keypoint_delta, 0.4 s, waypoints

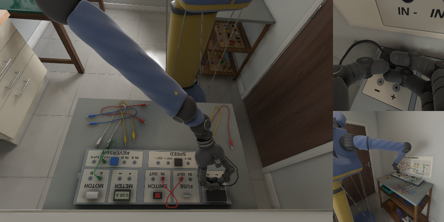R 256 689 90, 37 65 -66, -93 23 -30, 0, tips 0 -11 159, 15 11 161, -15 2 157. Base. Camera 793, 7 86 51, 100 -8 0

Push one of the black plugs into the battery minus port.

R501508501500497499500497499t500501499i500493495m500503501 B500500500
